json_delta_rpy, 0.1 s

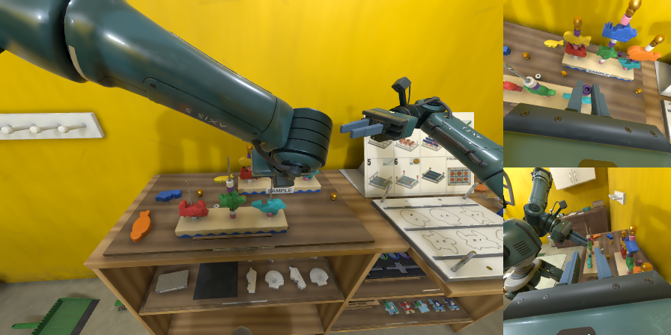R 511 -271 272, -14 98 -15, 99 15 0, 27. L 457 -74 191, 73 0 -68, 0 -100 0, 16. Base. Camera 119 -5 410, 86 -4 -52, -5 -100 0

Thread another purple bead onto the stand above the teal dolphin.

{"left": {"position": {"x": 0.0, "y": 0.0, "z": -9.1}, "grip": 0.12}}
